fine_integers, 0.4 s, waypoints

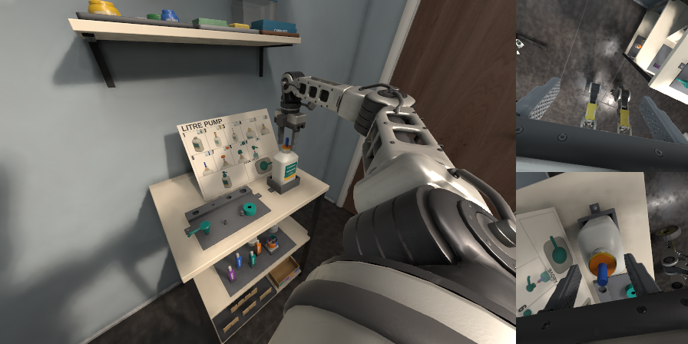R 412 -597 195, 0 0 -100, -97 26 0, 60. L 477 139 333, 0 0 -100, 0 -100 0, 110. Base. Head -49 34. Camera 98 -67 470, 55 -63 -55, -76 -66 0
41154,-59667,19505,19133,-24878,-18,6033,47663,13922,33286,-31410,-3,-35,11000,0,0,0,-8564,5881

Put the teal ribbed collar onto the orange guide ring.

41092,-59521,20957,19147,-24877,-23,6033,47663,13923,33287,-31410,-3,-34,11000,-11,0,-3,-8554,5881
